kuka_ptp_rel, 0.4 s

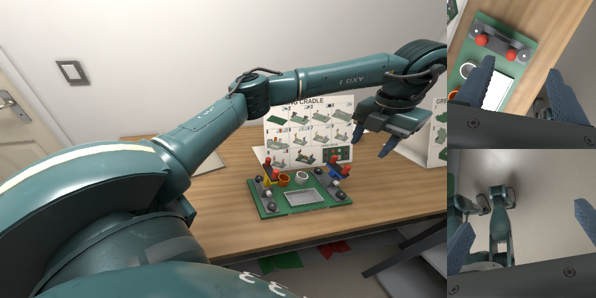R joints -4 124 30 113 131 -96 36, 329 -319 321, 0 0 -100, 0 -100 0, 110. L joints 100 14 -82 63 -94 91 -146, 603 58 230, 25 -7 -97, -27 -96 0, 57. Torso joints 327. Base. Head 49 37. Camera 86 66 469, 52 61 -60, 76 -65 0

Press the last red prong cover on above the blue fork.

R: PTP_REL {A1 -0.09, A2 0.12, A3 0.05, A4 -0.04, A5 0.05, A6 0.05, A7 0.01}
L: PTP_REL {A1 3.55, A2 -8.66, A3 1.31, A4 -4.75, A5 3.54, A6 5.84, A7 4.48}
L: GRIP(70.0)
